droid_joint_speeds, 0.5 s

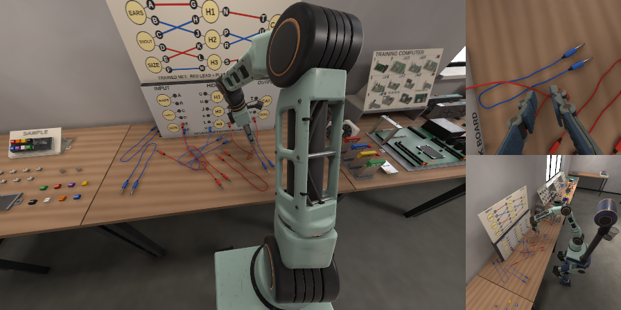R joints 6 29 19 95 -33 66 118, 534 -31 110, 0 -37 -93, -100 1 0, 26. Torso joints 236. Base. Head -7 47. Camera -1 125 592, 67 -9 -73, -13 -99 0

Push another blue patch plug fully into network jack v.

[0.08, 0.14, -0.33, -0.21, 0.45, 0.32, 0.87, 0.81, 0.000, 0.000, 0.000, 0.000, 0.00, 0.00]
